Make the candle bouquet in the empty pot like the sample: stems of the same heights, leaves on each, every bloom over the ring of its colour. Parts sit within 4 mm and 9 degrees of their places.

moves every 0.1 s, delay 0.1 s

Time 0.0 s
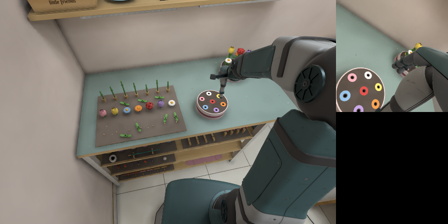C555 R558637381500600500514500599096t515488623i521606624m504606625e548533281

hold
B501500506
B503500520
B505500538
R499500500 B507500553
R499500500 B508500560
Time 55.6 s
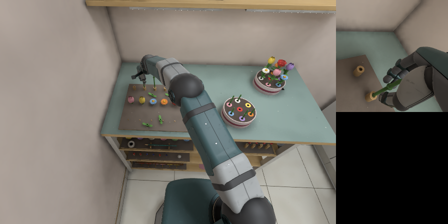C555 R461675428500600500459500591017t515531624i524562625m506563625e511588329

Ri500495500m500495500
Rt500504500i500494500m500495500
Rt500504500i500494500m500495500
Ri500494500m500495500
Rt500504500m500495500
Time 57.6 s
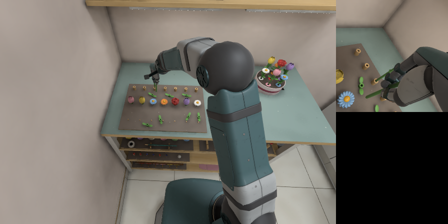C555 R487651401500600501466499594000t515538624i524552626m506554625e527547305

R545492470499507500500
R547493473499507499500
R549494475499508499500
R551494477499509500500
R552495480499510500500
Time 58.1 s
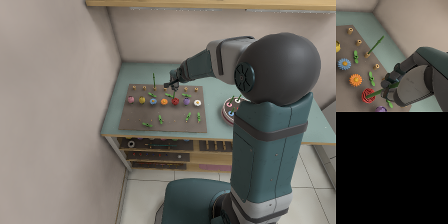C555 R511647385499600500479499598000t515538624i524552626m506554625e537537290

R553496484500510499500
R555496487500511499500
R556497489499512500500
R557498492499513500500
R558498496499513500500
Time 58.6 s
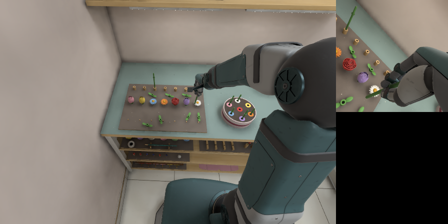C555 R539645377499600500499500600000t515538624i524552626m506554625e545533282

R559499498500513499500
R559499501500513499500
R559500503500513499500
R559501506500512499500
R559502509500512499500
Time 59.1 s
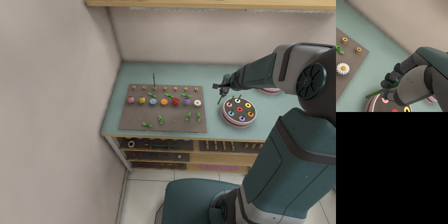C555 R568645376500600500523500597000t515538624i524552626m506554625e551534283

R558502511500511500500
R557503513500510500500
R557503514500510499500
R555505515500509499500
R545512514500507500500
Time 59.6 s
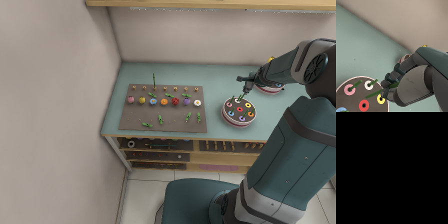C555 R596646383500600500541500591000t515538624i524552626m506554625e561539292

R534520511500505499500
R521524506
R510523502
R504514501
R502505500
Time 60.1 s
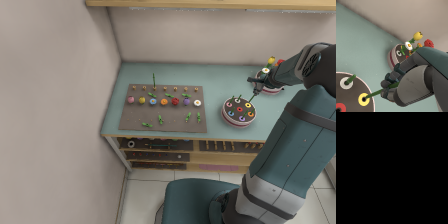C555 R609656387500600500546500589000t515538624i524552626m506554625e568546301

hold
hold
R503506501500501500500
R505513502
R504514502500501500500
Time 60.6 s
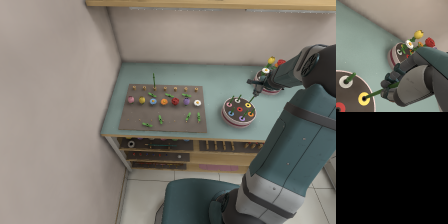C555 R610658387500600500547500588000t515538624i524552626m506554625e569547302

R502511501
R500508500
R498509499
R496513499
R495515500500499500500
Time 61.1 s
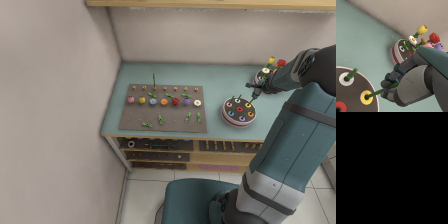C555 R610664387500600500547500588000t515538624i524552626m506554625e570550305

R497516500
R499516500
R500511500
hold
hold
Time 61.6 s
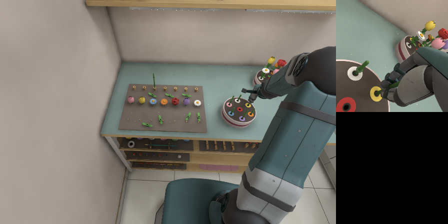C555 R609672387500600500546500589000t515538624i524552626m506554625e572553308

hold
Rt501501500i501500500
Ri501500500
Rt500499500i500501500m500501500
Rt500497500i500503500m500504500
Rt499494500i499507501m500506500
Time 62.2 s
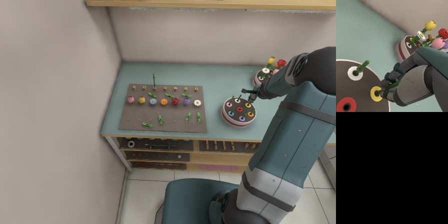C555 R609672387500600500546500589002t515537624i524553626m506556625e572553308

Rt500495500i499509500m500506500
Rt500497500i500507500
hold
R500498500
R500488500
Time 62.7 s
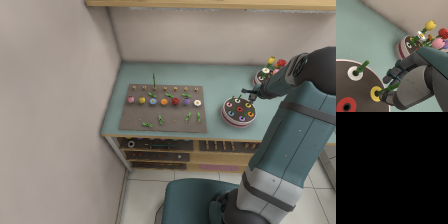C555 R609671387500600500546500589014t515532624i524561626m506561625e572553308

R500477500
R499468500
R496464501500499500500t500498500i500501499m500501500
R485471504500497500500
R472481508500494500500t500499500i500501500m500501500
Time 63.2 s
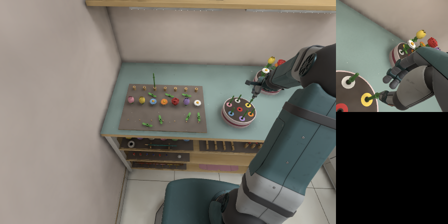C555 R606656388500600500545500589016t515531624i524562625m506562625e567546301

R460490513500492500500
R452496515500491500500
R448498516500490500500
R448499516500489500500
R448499516500490500500
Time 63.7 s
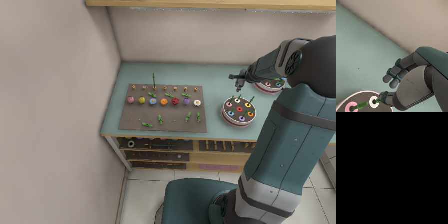C555 R582653396501600500528500596017t515531624i524563626m506563625e558544302

R447498516500490501500
R447498516500490501500
R447498516500490500500
R447498516500490500500
R447497516500490500500
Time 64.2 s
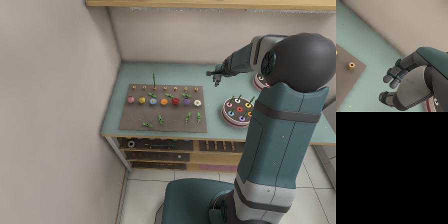C555 R555652404500600500509500600017t515531624i524563626m506563625e549545305

R447498515500490500500
R447498515500491500500
R448498515500491501500
R447498516501491500500
R447498515501491500500
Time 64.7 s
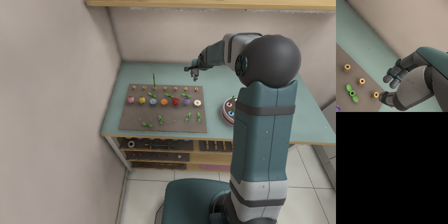C555 R527651413500600500491500600017t515531624i524563626m506563625e540550311

R448498515500492500500
R448498515500492500500
R447498515501492500500
R448498515501492501500
R448498515500493501500
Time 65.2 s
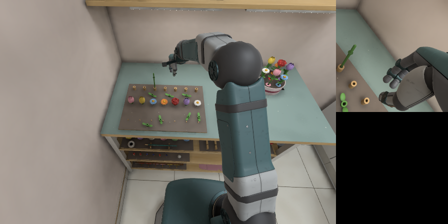C555 R500650421500600500476500597017t515531624i524563626m506563625e529558317

R449498514500493500500
R452499513501493500500
R464504510501495500500
R477509506
R489507503500499501500
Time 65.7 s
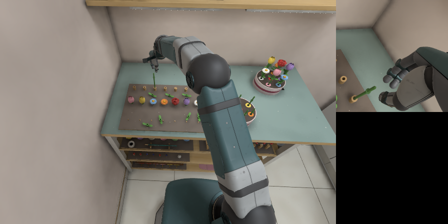C555 R479651427500600500466500594017t515531624i524563626m506563625e520569323

R496502501
hold
hold
R500509499
R500519498
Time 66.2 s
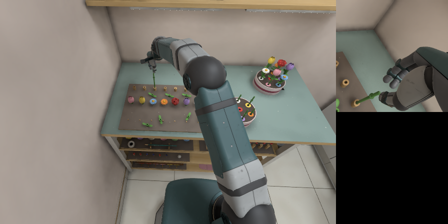C555 R478653428500600500466500594017t515531624i524563626m506563625e519570324

R500526498
R501528499
R501526500
R500521501
R500513500
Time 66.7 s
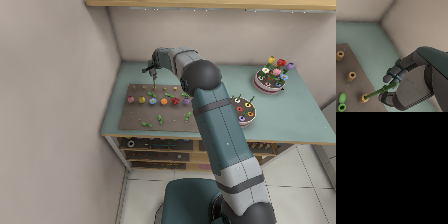C555 R478667427500600500466500594017t515531624i524563626m506563625e518575327

hold
hold
Rt500505500i500494500m500495500
hold
Ri500494500m500495500
Rt500504500i500494500m500495500
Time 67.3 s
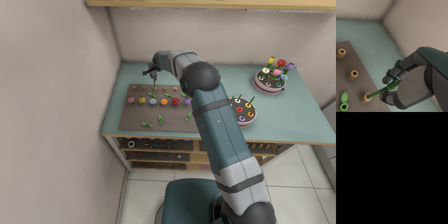C555 R478668427500600500466500594008t515535624i524558626m506558625e518576327

Rt500504500i500494500m500495500
Rt500504500i500494499m500495500
R500498500t500504500m500495500
R500489500t500502499i499498499m500499499
R501478500
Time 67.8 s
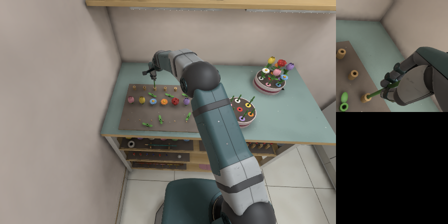C555 R478667427500600500466500594000t515538625i525551625m506553626e518575327

R502469498m500501499
R505465496500500500500
R513468490500501500500
R523473483500503500500
R533480477500504500500
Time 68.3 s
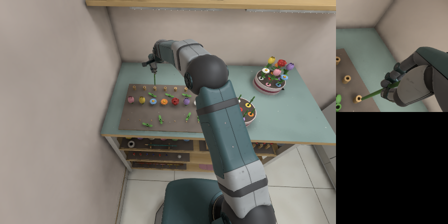C555 R482651424500600500467500594000t515538624i524552625m506554625e523563320

R539485473499505500500
R543488471499505500500
R545489472499506500500
R546491473500507500500
R547492474500507500500
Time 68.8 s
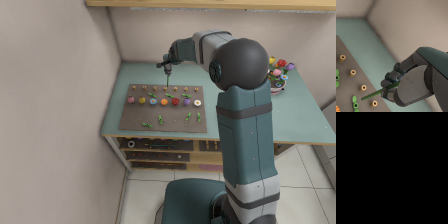C555 R503644409499600501477499597000t515538624i524552625m506554625e533547306

R548492476499507499500
R549493477499508499500
R550495478499509500500
R550495479499509500500
R551496481499510500500
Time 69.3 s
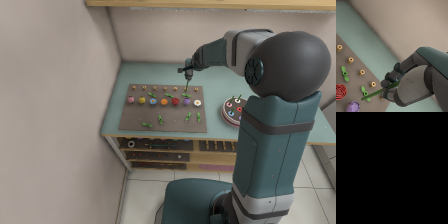C555 R528640396499600501492499600000t515538624i524552625m506554625e542538293

R553497482499510500500
R553498484500510499500
R553499485500511499500
R554501486499512500500
R555502487499512500500
